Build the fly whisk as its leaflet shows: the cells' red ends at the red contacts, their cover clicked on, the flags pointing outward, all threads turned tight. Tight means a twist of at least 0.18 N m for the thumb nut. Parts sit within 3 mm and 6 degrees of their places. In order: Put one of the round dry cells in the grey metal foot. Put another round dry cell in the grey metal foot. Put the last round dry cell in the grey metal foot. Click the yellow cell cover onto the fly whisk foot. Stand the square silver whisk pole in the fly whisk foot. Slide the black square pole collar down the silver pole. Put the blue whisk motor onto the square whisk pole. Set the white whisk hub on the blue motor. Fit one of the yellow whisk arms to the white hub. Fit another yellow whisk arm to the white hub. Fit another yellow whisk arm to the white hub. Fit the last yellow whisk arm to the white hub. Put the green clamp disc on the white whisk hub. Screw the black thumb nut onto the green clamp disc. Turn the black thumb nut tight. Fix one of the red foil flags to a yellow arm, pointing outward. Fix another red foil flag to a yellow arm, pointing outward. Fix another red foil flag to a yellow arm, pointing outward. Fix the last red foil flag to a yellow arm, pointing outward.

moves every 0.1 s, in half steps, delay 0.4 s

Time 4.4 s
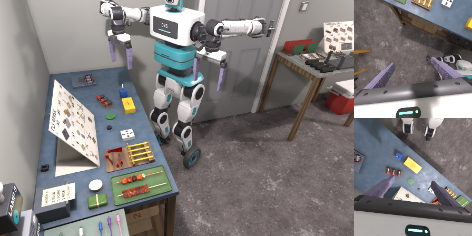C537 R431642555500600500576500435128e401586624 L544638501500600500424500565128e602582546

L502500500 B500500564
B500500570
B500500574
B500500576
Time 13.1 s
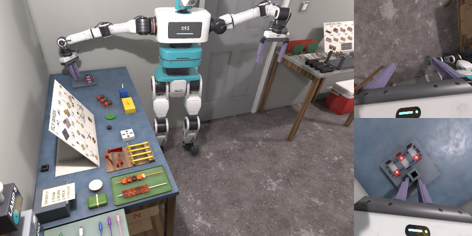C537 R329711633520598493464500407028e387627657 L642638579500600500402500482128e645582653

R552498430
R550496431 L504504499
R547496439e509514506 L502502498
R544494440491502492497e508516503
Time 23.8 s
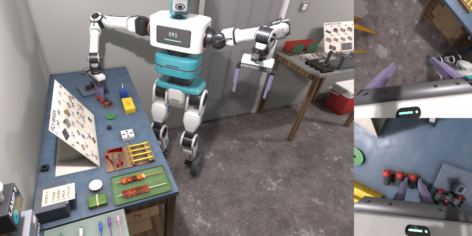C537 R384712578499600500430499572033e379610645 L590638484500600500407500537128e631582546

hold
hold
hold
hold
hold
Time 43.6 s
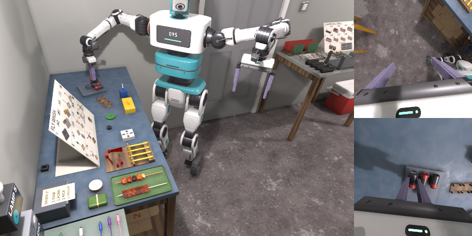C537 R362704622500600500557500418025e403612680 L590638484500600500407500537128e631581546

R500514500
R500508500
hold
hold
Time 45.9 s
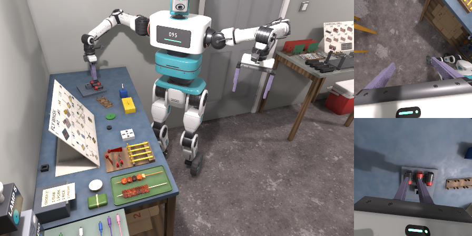C537 R368698617499600500543500410028e404612681 L590638484500600500407500537128e631581546

R577492430498560498500
R577492430498560498500e449502441
R579492430498560498500e445500428
R579492430498560500500e442492409
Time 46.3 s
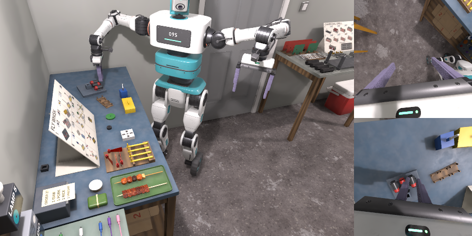C537 R385694602499600501501501400025e397612674 L590638484500600500407500537128e631581546

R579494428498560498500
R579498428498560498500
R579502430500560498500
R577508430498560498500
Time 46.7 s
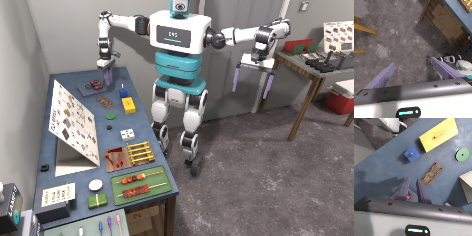C537 R403692587499600500457500410025e385611658 L590638484500600500407500537128e631581546

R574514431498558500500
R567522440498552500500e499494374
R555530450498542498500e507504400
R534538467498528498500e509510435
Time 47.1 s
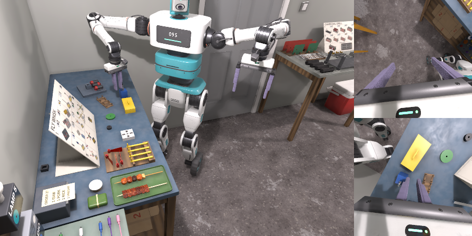C537 R420693571500600501422500437025e375607628 L590638484500600500407500537128e631581546

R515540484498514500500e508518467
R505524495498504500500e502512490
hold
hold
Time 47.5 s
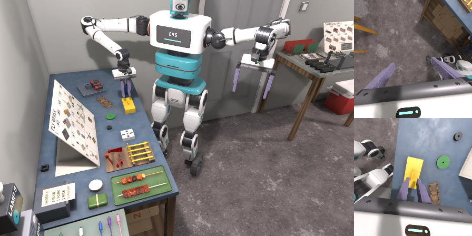C537 R432700561500600501407500464025e377608605 L590639484500600500407500537128e631582546

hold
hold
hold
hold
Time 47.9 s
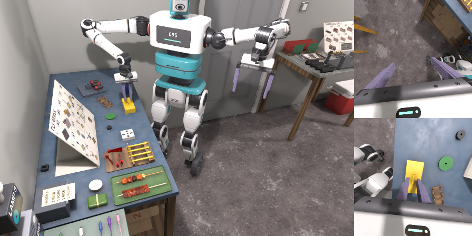C537 R433703560500600500406500466025e377609603 L590638484500600500407500537128e631581546

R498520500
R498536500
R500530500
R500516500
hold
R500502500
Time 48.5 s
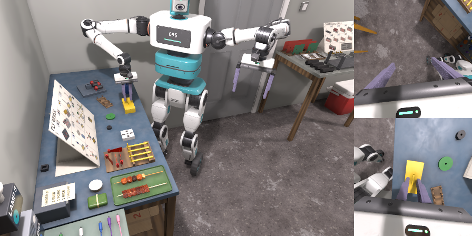C537 R433705560500600500406500466025e377611602 L590638484500600500407500537128e631582546

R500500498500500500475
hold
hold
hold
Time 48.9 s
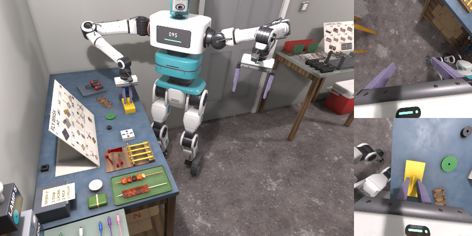C537 R433709560500600500406500466025e377612602 L590638484500600500407500537128e631582546

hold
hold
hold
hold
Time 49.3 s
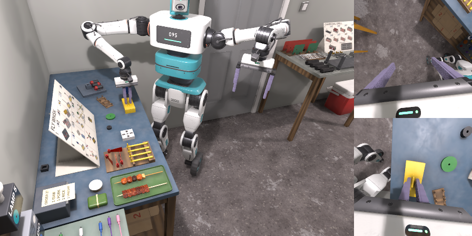C537 R433709560500600500406500466005e377612602 L590638484500600500407500537128e631582546

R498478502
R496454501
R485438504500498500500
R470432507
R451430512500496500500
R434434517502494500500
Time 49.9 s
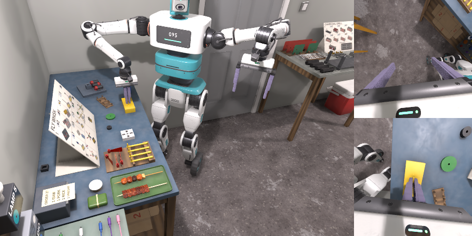C537 R432705560500600500406500466005e377610604 L590638484500600500407500537128e631582546

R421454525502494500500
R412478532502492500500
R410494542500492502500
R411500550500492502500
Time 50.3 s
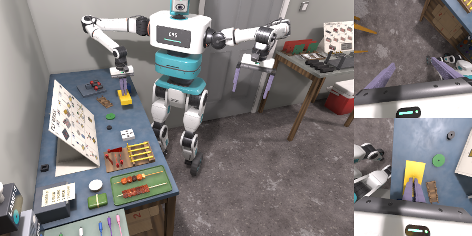C537 R424690562500600500407500463005e375605619 L590638484500600500407500537128e631582546

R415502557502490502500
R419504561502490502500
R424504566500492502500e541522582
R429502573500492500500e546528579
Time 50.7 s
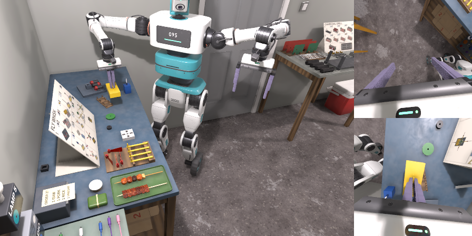C537 R405686570501600500409500458005e378608642 L590638484500600500407500537128e631582546

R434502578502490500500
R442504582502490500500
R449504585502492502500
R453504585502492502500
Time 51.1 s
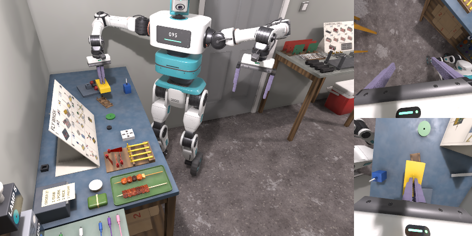C537 R387686584500600499412500452005e387613661 L590638484500600500407500537128e631581546

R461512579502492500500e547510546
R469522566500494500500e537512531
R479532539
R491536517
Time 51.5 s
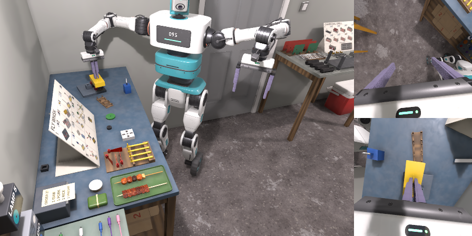C537 R374687602500600500415500447005e398616675 L590638484500600500407500537128e631581546

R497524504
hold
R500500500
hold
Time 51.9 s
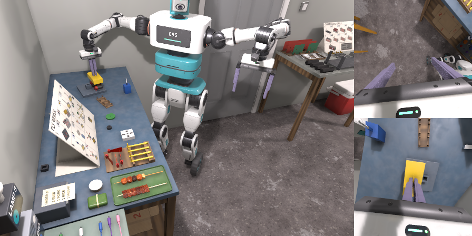C537 R368693614500600500417500444005e403617680 L590638484500600500407500537128e631581546

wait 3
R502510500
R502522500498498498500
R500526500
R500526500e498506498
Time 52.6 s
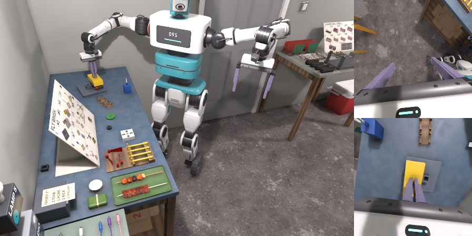C537 R368695614500600500417500444005e403617680 L590638484500600500407500537128e631581546

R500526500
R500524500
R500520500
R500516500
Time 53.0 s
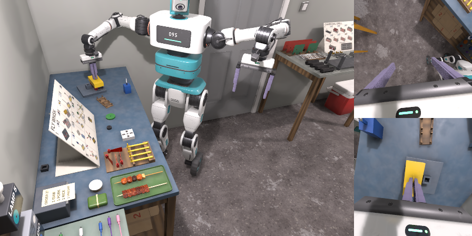C537 R368699614501600499418501443005e403617679 L590638484500600500407500537128e631581546

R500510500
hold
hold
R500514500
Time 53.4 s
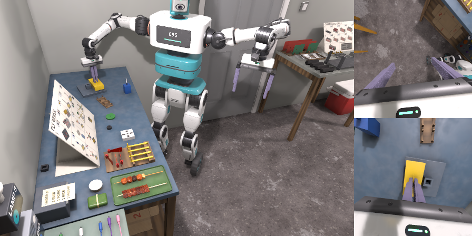C537 R368704614501600499418500443005e402617678 L590638484500600500407500537128e631581546

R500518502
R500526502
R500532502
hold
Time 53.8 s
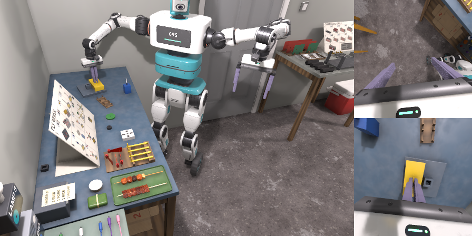C537 R368704614500600500418500443005e401617678 L590639484500600500407500537128e631581546

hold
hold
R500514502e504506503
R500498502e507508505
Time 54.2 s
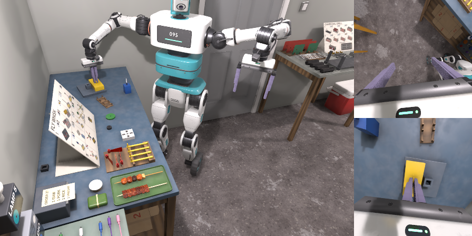C537 R368704614500600499418500443005e401617678 L591639484500600500407500537128e631581546

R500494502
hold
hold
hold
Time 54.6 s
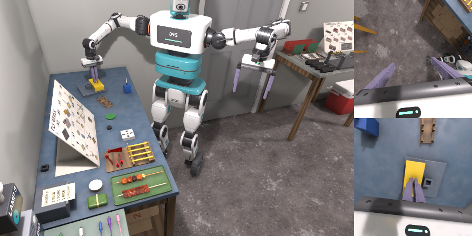C537 R368704614501600499418500443005e402618679 L590639484500600500407500537128e631582546

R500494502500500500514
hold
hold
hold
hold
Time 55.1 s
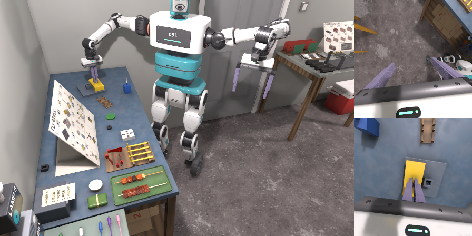C537 R368704614501600499418500443005e402618679 L590638484500600500407500537128e631581546

hold
hold
hold
hold
R498478498
